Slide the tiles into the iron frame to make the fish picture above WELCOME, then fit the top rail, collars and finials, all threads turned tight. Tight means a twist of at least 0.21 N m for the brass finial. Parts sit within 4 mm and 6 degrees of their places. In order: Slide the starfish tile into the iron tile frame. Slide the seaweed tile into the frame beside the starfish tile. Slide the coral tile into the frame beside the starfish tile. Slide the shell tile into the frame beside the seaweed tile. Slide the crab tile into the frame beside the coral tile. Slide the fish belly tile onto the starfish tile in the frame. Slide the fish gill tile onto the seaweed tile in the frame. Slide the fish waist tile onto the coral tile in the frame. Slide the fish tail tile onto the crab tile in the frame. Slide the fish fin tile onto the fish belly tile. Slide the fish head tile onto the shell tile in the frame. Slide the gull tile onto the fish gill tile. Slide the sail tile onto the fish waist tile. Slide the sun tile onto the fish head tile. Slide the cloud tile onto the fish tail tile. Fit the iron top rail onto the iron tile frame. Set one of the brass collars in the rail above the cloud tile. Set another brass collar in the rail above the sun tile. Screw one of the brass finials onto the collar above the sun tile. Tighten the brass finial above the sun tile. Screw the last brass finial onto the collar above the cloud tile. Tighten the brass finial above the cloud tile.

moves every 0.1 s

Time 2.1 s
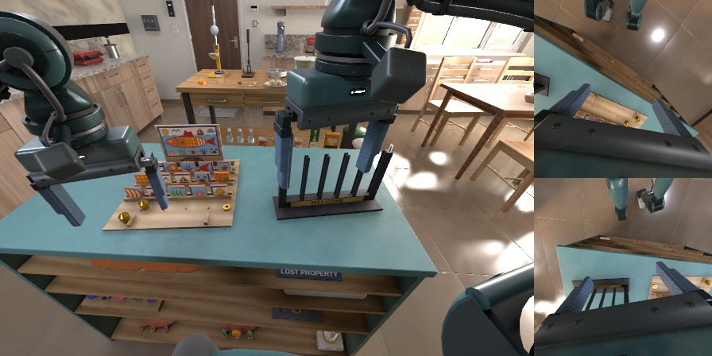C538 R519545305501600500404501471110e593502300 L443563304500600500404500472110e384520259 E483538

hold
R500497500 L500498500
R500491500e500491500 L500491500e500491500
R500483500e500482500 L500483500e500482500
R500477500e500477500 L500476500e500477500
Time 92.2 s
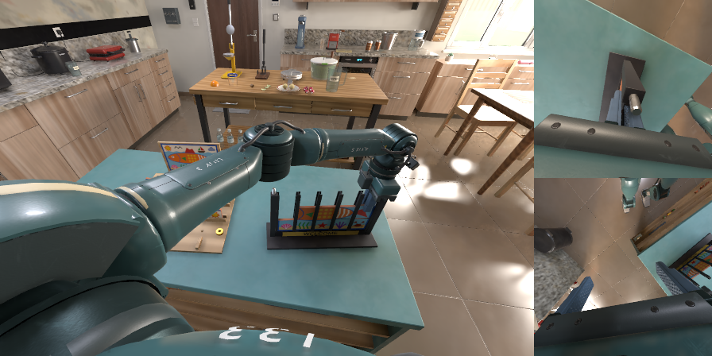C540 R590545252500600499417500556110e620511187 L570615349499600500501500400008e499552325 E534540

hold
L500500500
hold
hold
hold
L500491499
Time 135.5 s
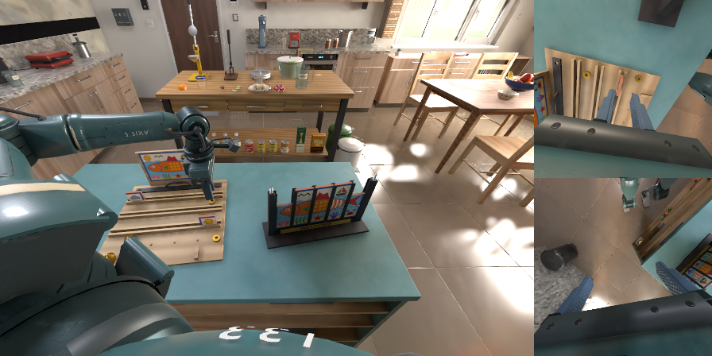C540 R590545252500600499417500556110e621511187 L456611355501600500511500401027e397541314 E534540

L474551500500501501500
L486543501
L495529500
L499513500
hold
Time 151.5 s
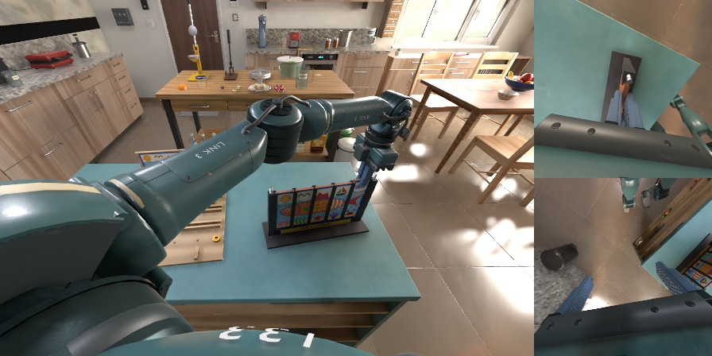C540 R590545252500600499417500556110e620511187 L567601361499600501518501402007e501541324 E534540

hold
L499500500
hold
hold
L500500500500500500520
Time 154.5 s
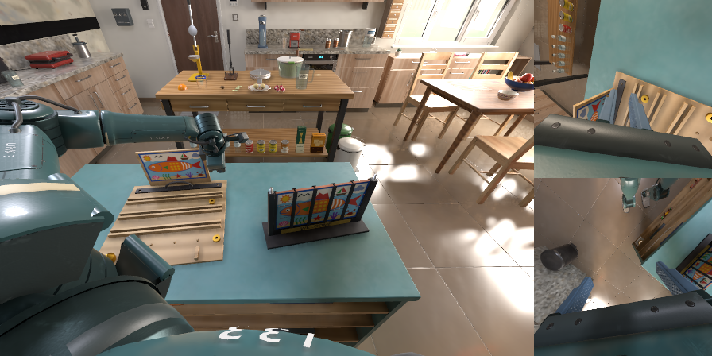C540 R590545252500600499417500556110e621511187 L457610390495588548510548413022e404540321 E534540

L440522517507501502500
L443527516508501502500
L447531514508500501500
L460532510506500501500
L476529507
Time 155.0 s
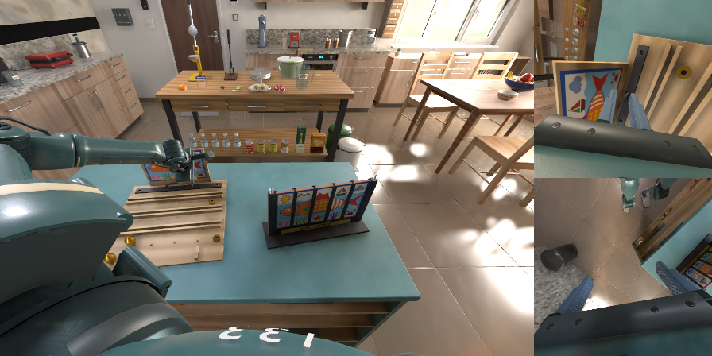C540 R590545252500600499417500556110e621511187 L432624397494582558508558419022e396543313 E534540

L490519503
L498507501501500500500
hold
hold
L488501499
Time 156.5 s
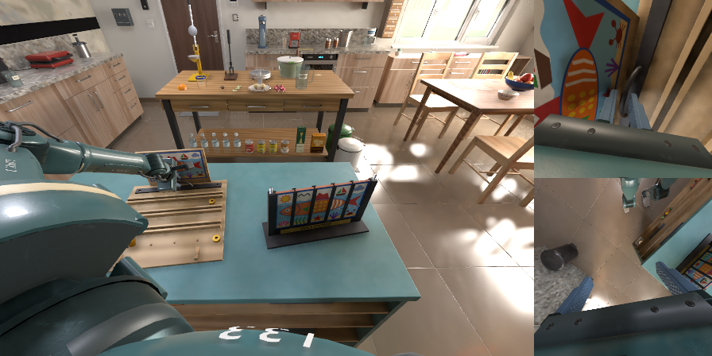C540 R590545252500600499417500556110e620511187 L412638403493581559508559420022e398545315 E534540

L500502501
hold
L500500500500500500478
L500500500
hold
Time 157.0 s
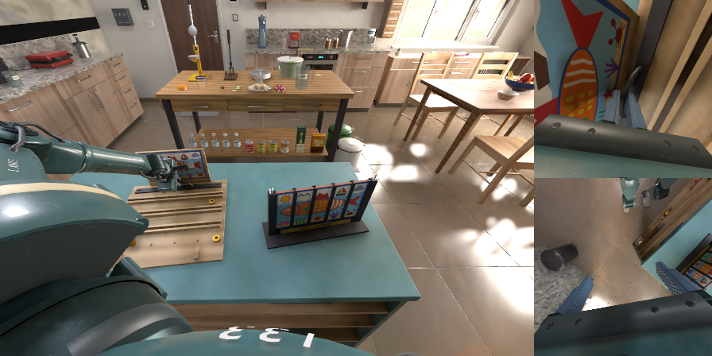C540 R590545252500600499417500556110e620511187 L412638402493581559508559420009e398546315 E534540

hold
hold
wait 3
L500498500
L500493498
L500487496
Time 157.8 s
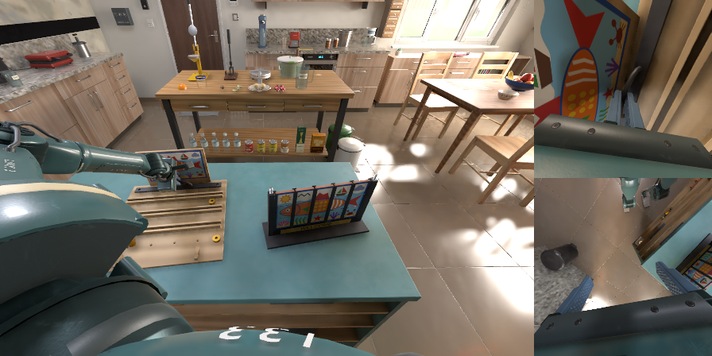C540 R590545252500600499417501556110e621511187 L412637402493581558508559419009e398545314 E534540

L501484494
L501484493
L501489496
hold
L501499500
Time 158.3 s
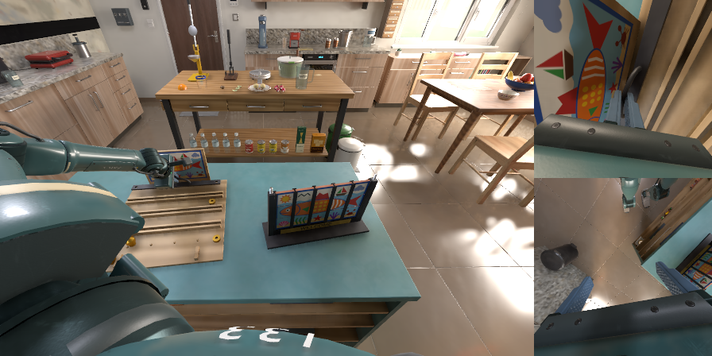C540 R590545252500600499417501556110e621511187 L412632400493581559508559420009e394544310 E534540

hold
L501497499
L504485498
L509473497500499500500
L520464493
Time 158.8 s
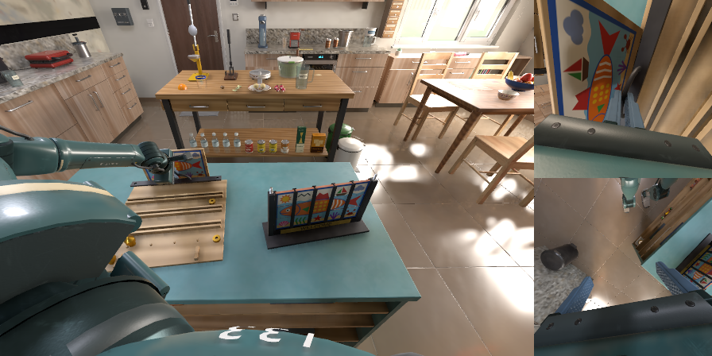C540 R590545252500600499417501556110e621511187 L415625399492581558508559419009e392543308 E534540

L532461490500499499500
L541463487
L546466485500499500500
L549470484
L551473484
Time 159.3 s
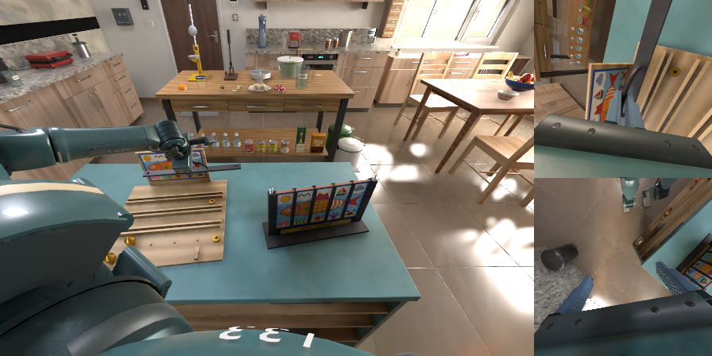C540 R590545252500600499417501556110e620511187 L438607391491581558509558419008e391542307 E534540

L552475484500499499500
L553476483
L554478483
Re500501500 L554480483500499500500e526493527
L554481483e531491529
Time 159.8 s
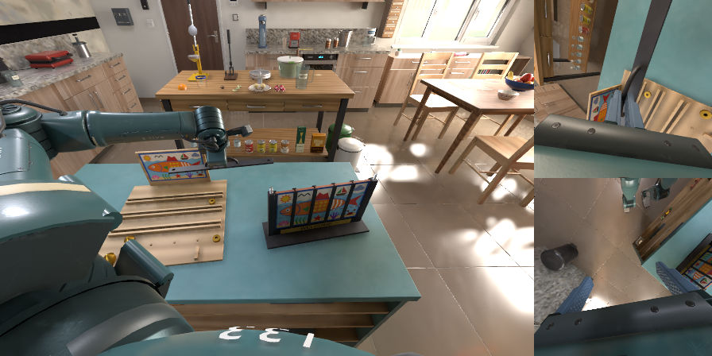C540 R590545252500600499417501556110e621511187 L466596382490582557511558419008e401540319 E534540

L553481483e536490528
L554484481500500500500e538491527
L554484482501499499500e542490525
L555485482500499499500e545488523
L555485483
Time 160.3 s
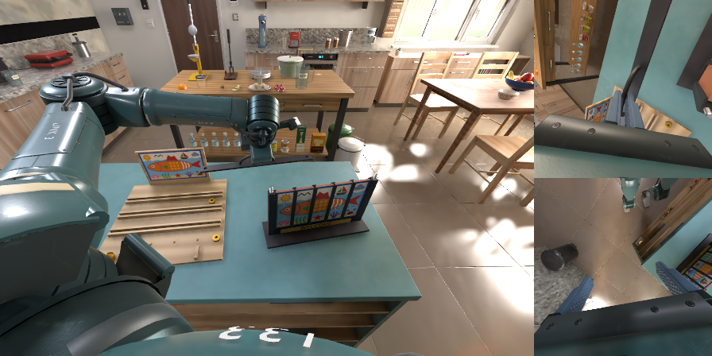C540 R590545252500600499417501556110e620511187 L494587373490582557513558419008e423535333 E534540

L555485482500500500500
L554488482500499500500
L556489481
L555491482
L552493482500500499500
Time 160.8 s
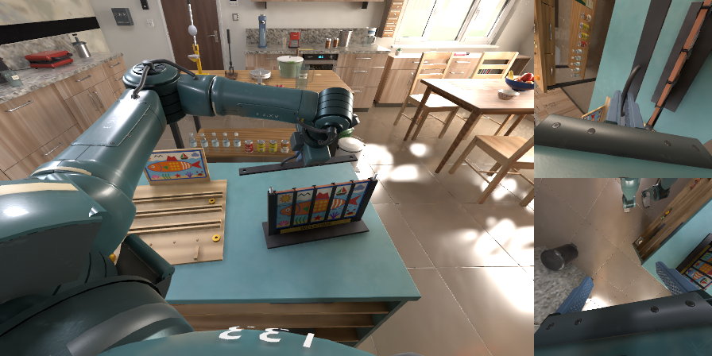C540 R590545252500600499417501556110e620511187 L523582364488582557514558419008e452531339 E534540

L548495483500499499500
L538500487
L526504491
L513503496
hold
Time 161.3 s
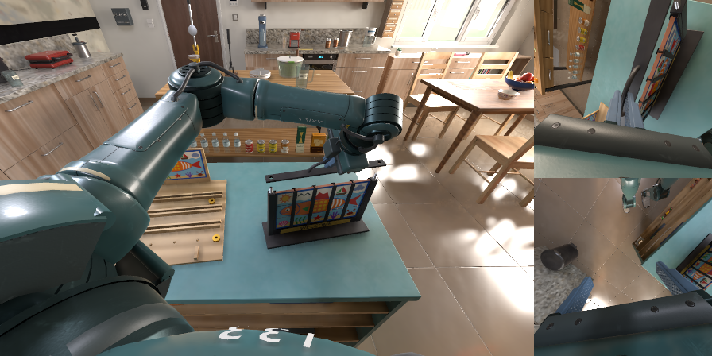C540 R590545252500600499417501556110e620511187 L538582359489582556515557420008e470532338 E534540

hold
hold
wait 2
L499499500
hold
hold
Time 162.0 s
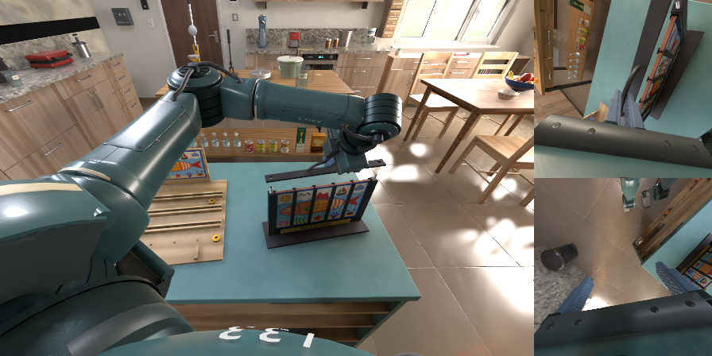C540 R590545252500600499417501556110e620511187 L538582359489582556515557420008e470532338 E534540

hold
L500501497497499501500
L500503494495498502500
L500506492494499501500
L500507493495499501500
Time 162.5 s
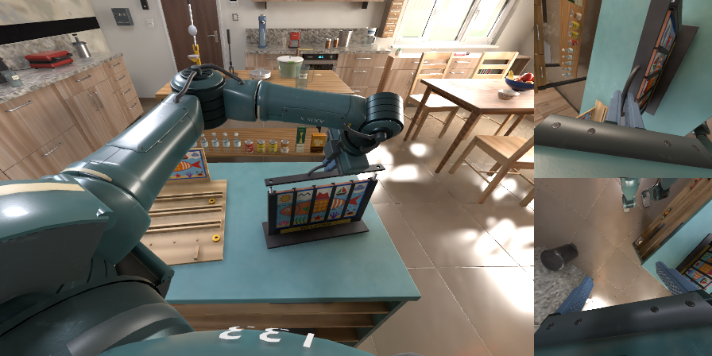C540 R590545252500600499417500556110e620511187 L538585357486586550515552416008e471533338 E534540

L500506496496499501500
L500504498
L500504499
L500504500
L500503500
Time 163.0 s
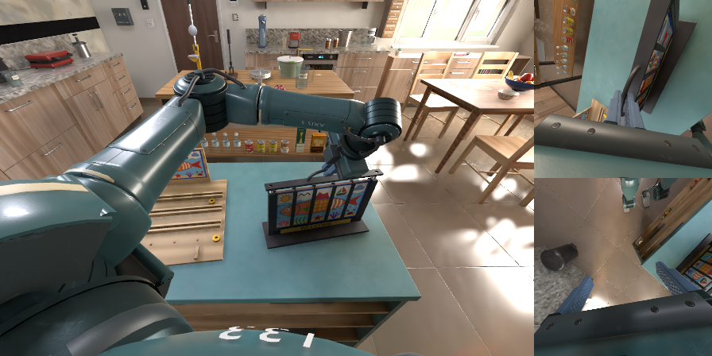C540 R590545252500600499417501556110e620511187 L538588356485587548516550415008e472534338 E534540

L500503500
L500502500
hold
hold
L500503500
L500507500
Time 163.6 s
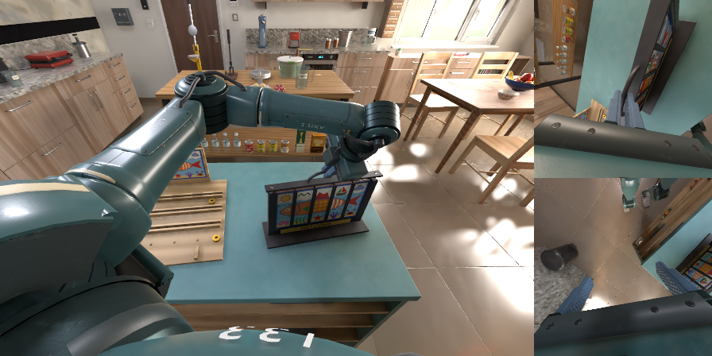C540 R590545252500600499417500556110e620511187 L538589356485587548516550415008e472535338 E534540

L500507500
L500505499
L500503499
L499503500500500500520
hold
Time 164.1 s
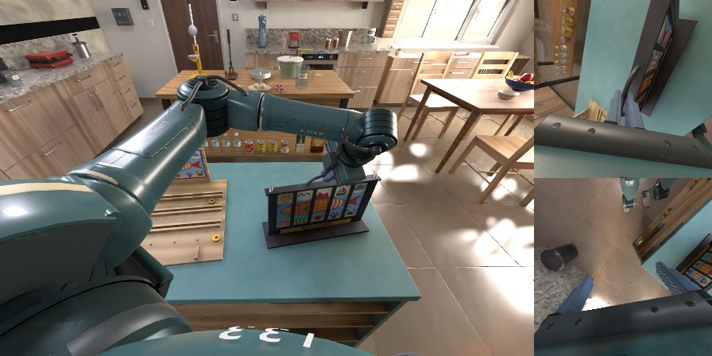C540 R590545252500600499417500556110e620511187 L538592356485586548516550415011e472537338 E534540

hold
hold
L501498498500500500511
L502487493
L500475490500498499500
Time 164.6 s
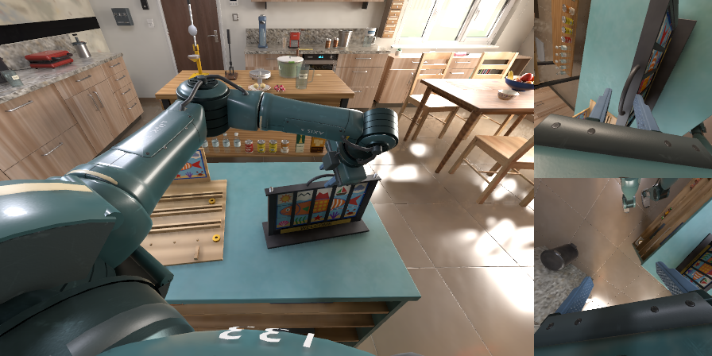C540 R590545252500600499417501556110e620511187 L538590355485587548516550415039e472536338 E534540

L484472497498490493500e480486503
L466475508495481488500
L451484516494476486500
L444493518494475487500
L441500519494475488500
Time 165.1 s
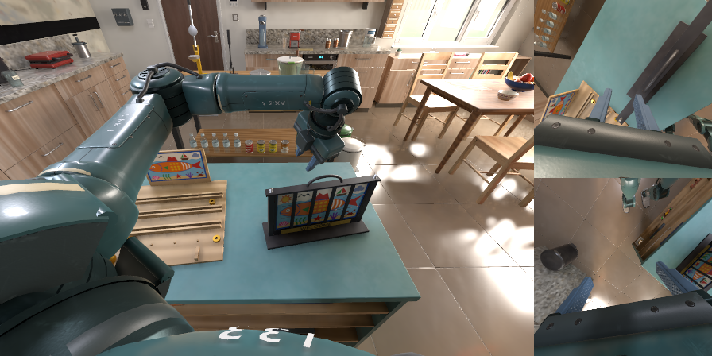C540 R590546252500600499417500556110e621511187 L520580359489592537551537423039e451533340 E534540

L441505519494475489500
L441510518494476490500
L442514518494477491500
L443517518494477492500
L444521518493477494500
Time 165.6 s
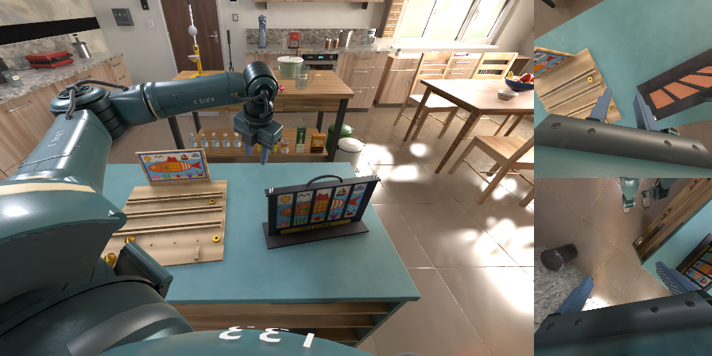C540 R590546252500600499417500556110e621511187 L489586369494597522585517451039e421539332 E534540

L446525518493478494500
L448529517494478495500
L450533515494479496500
L453539514494480496500
L459545513495481497500
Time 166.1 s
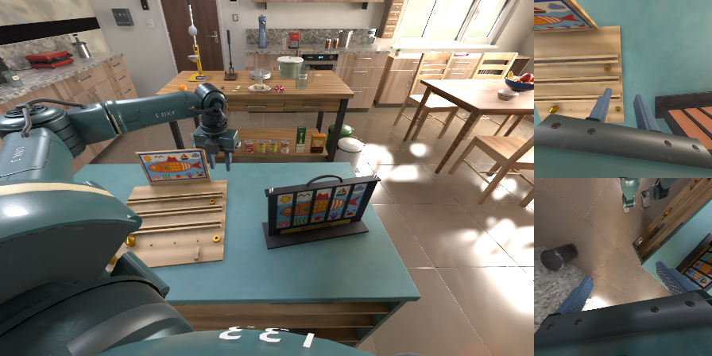C540 R590546252500600499417500556110e621511187 L461603377497600508599504487039e407543323 E534540

L465549511495483498500
L473553508496486498500
L482553506497489498500e505508503
L489547503
L496534502
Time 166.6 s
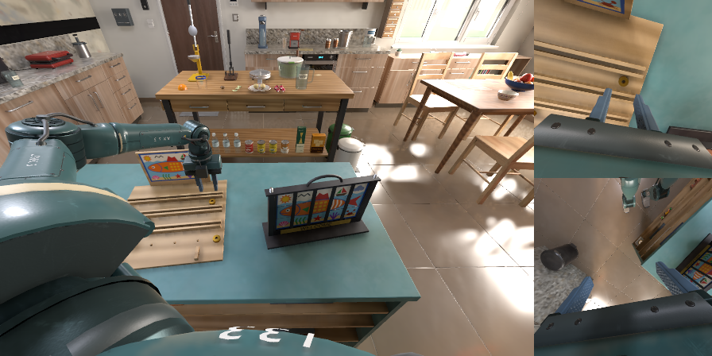C540 R590546252500600499417500556110e621511187 L448629381500600500599500511039e408548324 E534540

L499518500500500501500
L500506500
hold
hold
L501508502
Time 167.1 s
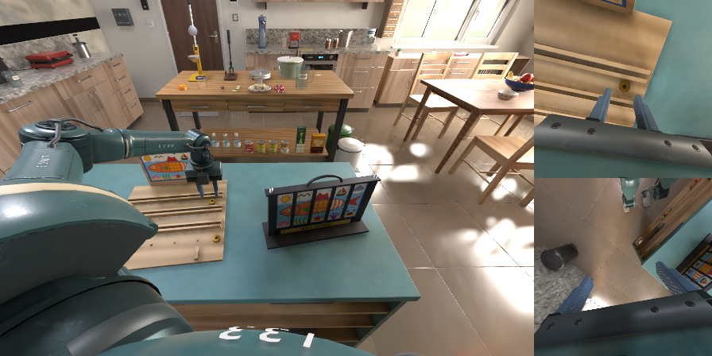C540 R590546252500600499417500556110e620511187 L448634381499600500599501511039e409550325 E534540

L502516503500500499500
L502519502
L500517501
L500515500
L500512500
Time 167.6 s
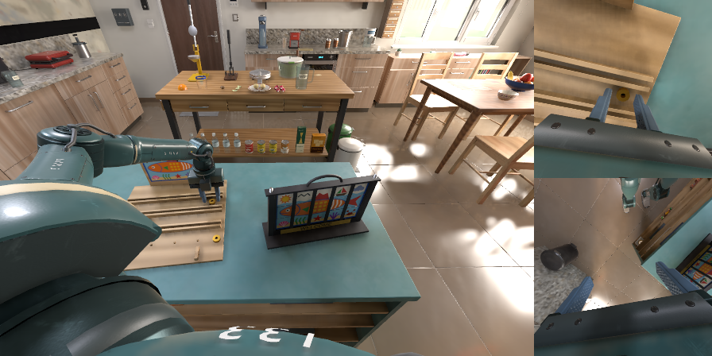C540 R590546252500600499417500556110e621511187 L448643382500600500599500511039e412553326 E534540

L500507500
hold
hold
L500500500500500500461
hold
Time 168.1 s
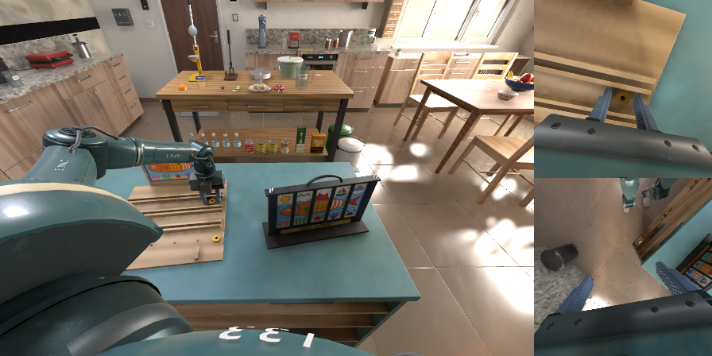C540 R590546252500600499417500556110e621511187 L448645382500600500599500511036e413554327 E534540

hold
hold
hold
hold
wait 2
L500497500
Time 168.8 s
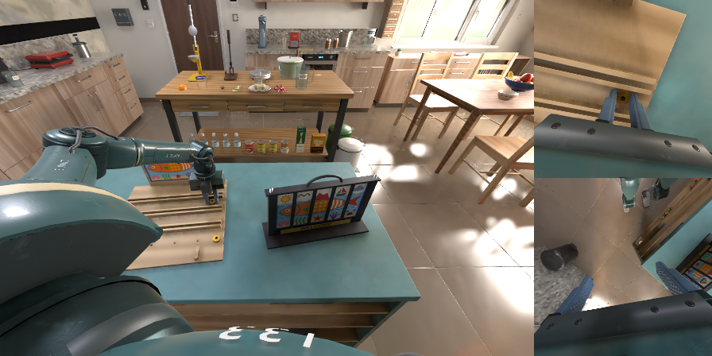C540 R590546252500600499417500556110e621511187 L448645382500600500599500511023e413554326 E534540

L500484500
L502470500
L508467498
L514472497
L511484498
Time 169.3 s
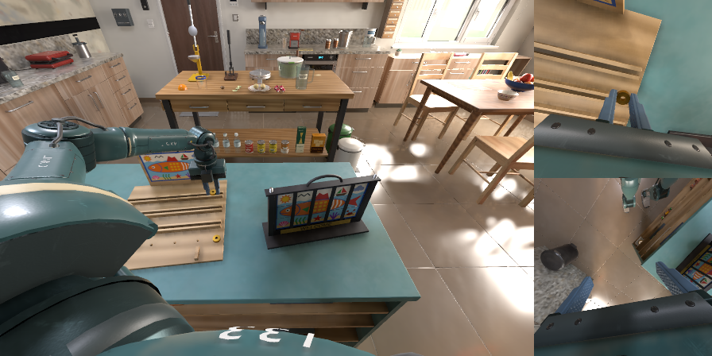C540 R590546252500600499417500556110e620511187 L452631382500600500599500511023e410550325 E534540

L505495500
hold
hold
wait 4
L501500499
hold
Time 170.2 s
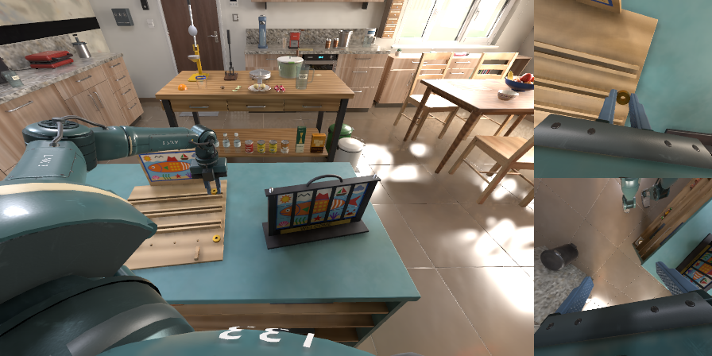C540 R590546252500600499417501556110e621511187 L453631381500600500599500511023e410550325 E534540

L500500500
hold
B501498501
B503494505
B506489512
B509483518
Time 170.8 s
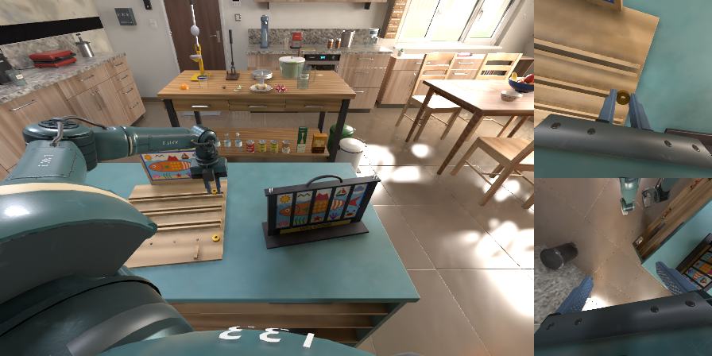C540 R590545252500600499417501556110e622511188 L453631381500600500599500511023e411550325 E534540

B512477523
B514472527
B517469531
B518467534
B519466535
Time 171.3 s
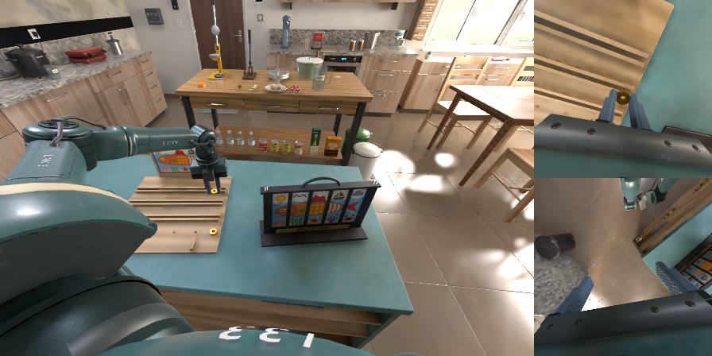C540 R590546252500600499417501556110e620511187 L453631381500600500599500511023e410550325 E534540

B519465536
B519465535
B518466534
B517469531
B515474527
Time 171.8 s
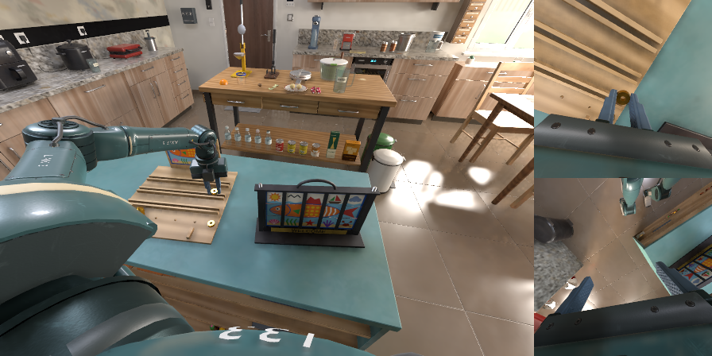C540 R590546252500600499417500556110e622511189 L453631381500600500599500511023e411550324 E534540

B512478523
B509483518
B506488512
B503494506
hold
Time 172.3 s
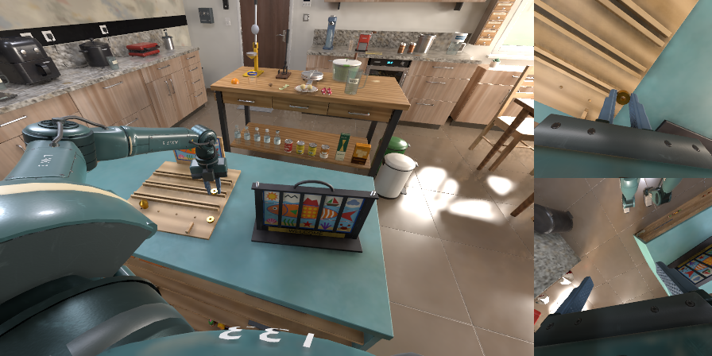C540 R590546252500600499417500556110e620511187 L453631381499600500599501511023e410550325 E534540

hold
hold
hold
L502484499
L506466498
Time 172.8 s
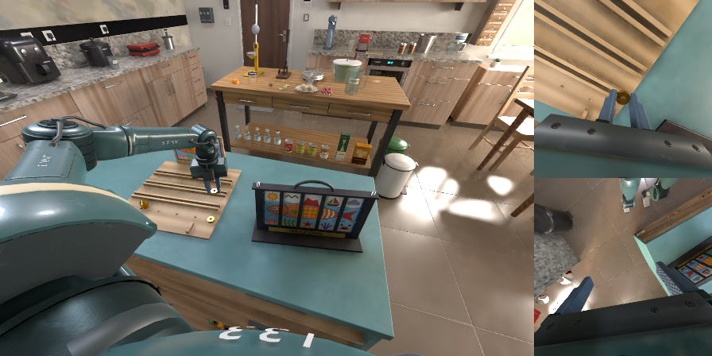C540 R590546252500600499417501556110e620511187 L453629381499600500599501510023e410549325 E534540

L514453494
L524449489
L535451486
L542456483
L548462481
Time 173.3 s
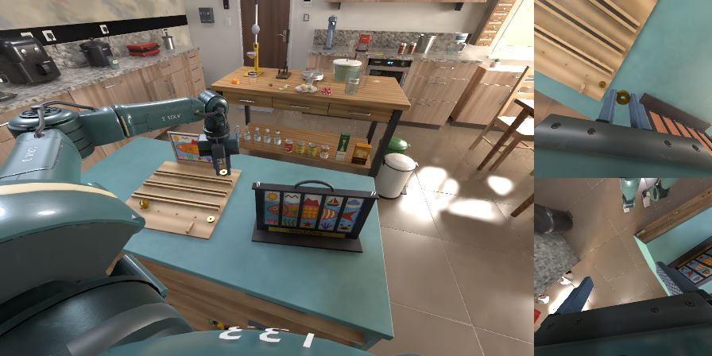C540 R590546252500600499417501556110e621511187 L468604375499600500599500510023e411544326 E534540

L551468479
L554473478e529492517
L556477477e534492517
L557480477e539493516
L557484476e543493515
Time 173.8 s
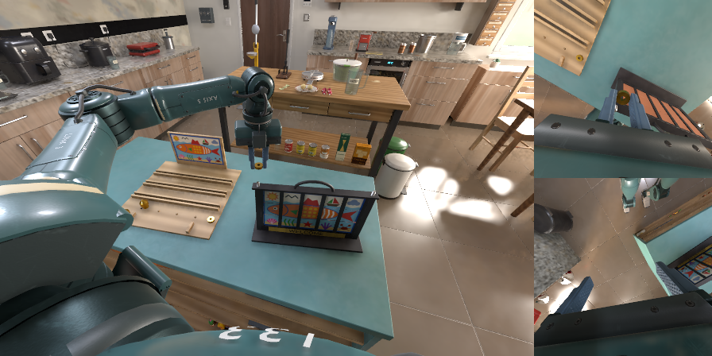C540 R590546252500600499417501556110e621511187 L496589364499600500599501510023e428541335 E534540

L558486476
L559489476
L559490476
L559493475
L560496475
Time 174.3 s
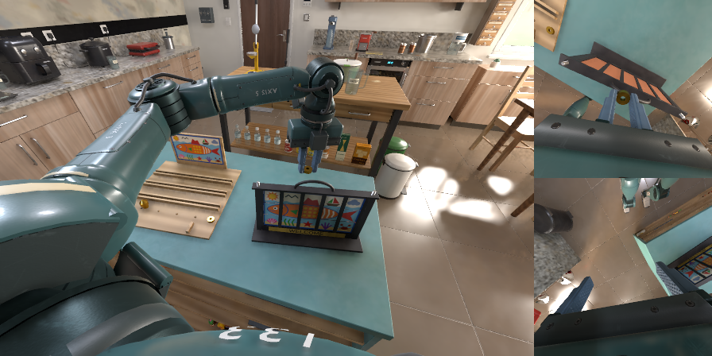C540 R590545252500600499417501556110e621511187 L528583351499600500599501510023e455538340 E534540

L559498476
L560500475
L559504476
L558509476500500500500
L554513477
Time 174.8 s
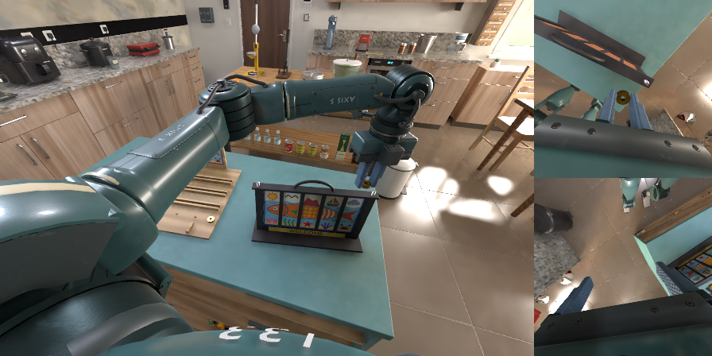C540 R590545252500600499417501556110e621511187 L560584338499600500599502511023e486537333 E534540

L540518483
L525520490
L511513496
L503505500
hold
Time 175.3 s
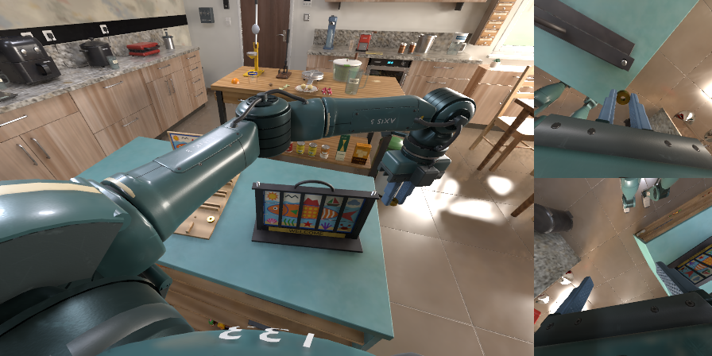C540 R590545252500600499417501556110e620511187 L572591332499600500599501511023e498540327 E534540

L500500500
L499500501
L497500510
L494500519
L492501524
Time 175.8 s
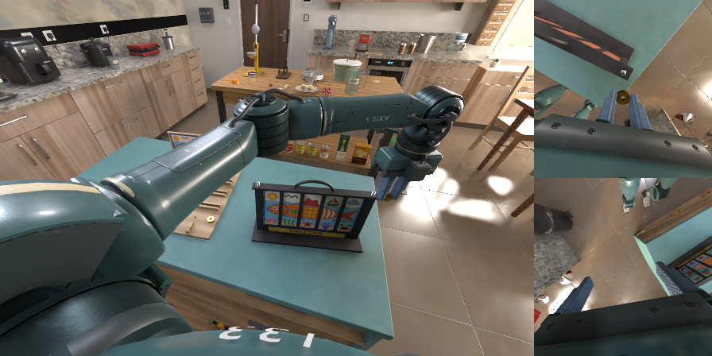C540 R590545252500600499417500556110e620511187 L570591338499600500599501511023e497540328 E534540

L492502524500500499500
L494504519
L496505512
L498506505501500500500
L500505501
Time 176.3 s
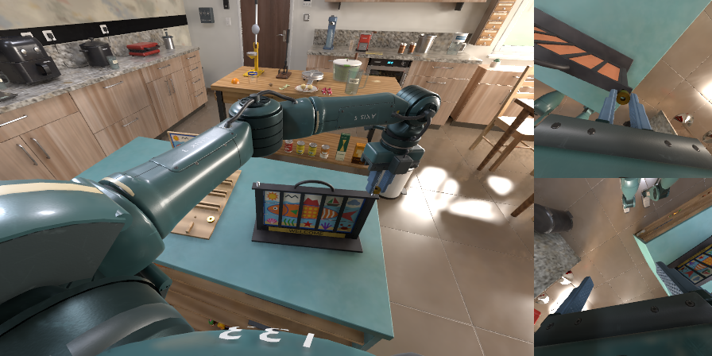C540 R590545252500600499417500556110e620511187 L568594345500600500599500511023e495541329 E534540

L500504500
L500504500
L500504500
L500503500
L500502500
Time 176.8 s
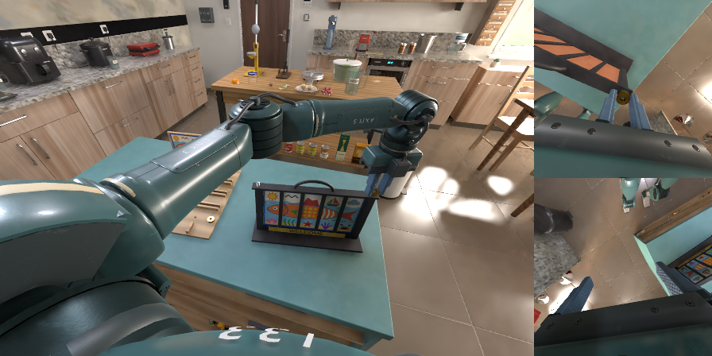C540 R590545252500600499417500556110e620511187 L568596345500600501599500511023e495542329 E534540

hold
hold
hold
L500503500
L500506500
L500507500
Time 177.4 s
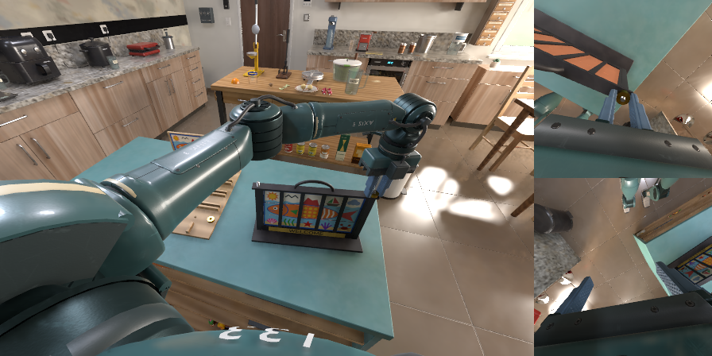C540 R590545252500600499417500556110e621511187 L568597345500600501599500511023e495543329 E534540

L500504500500500500516
hold
hold
L501504500
L501501500
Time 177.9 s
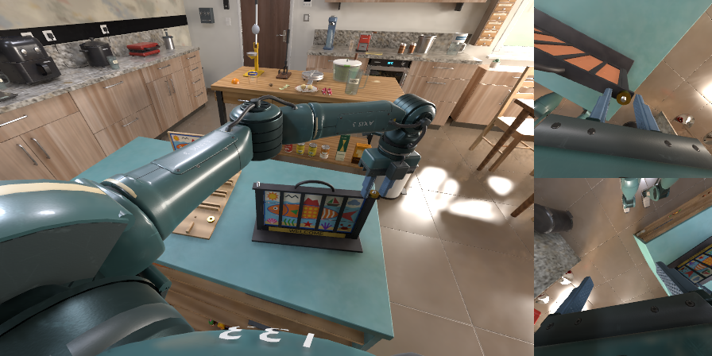C540 R590545252500600499417501556110e621511187 L568597345499600501599500511039e495543329 E534540

L500488500
L495472501
L476464504
L455466507500501500500
L441475510
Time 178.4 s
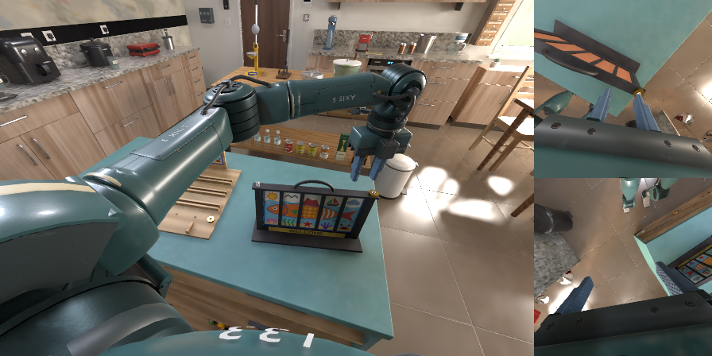C540 R590545252500600499417500556110e621511187 L555583347500600501600500510039e484537334 E534540

L437484510
L435492509499501500500
L434496509
L433500509
L433504510500501501500
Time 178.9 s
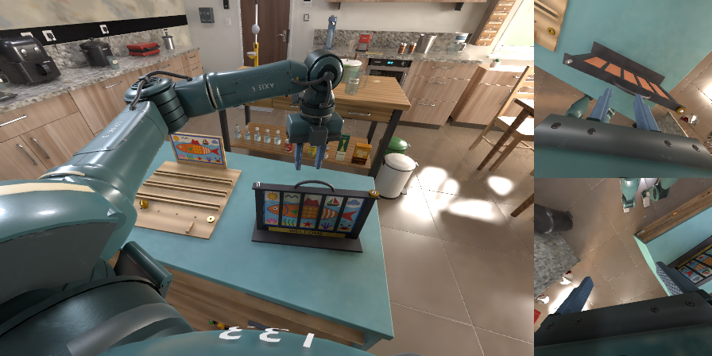C540 R590545252500600499417500556110e621511187 L521580351500600500600500509039e450537340 E534540

L434509510e440503491
L435512509e442502486
L435515509
L436519509499501501500
L438525509
